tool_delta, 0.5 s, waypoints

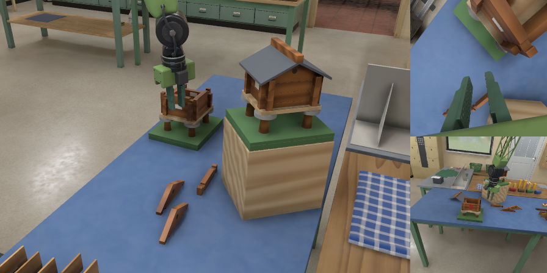R -73 522 1094, 4 100 3, 79 -5 61, 23. Base. Camera 676, 1 49 87, 100 -2 0

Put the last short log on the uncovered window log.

R389460553493494570504 B500500500
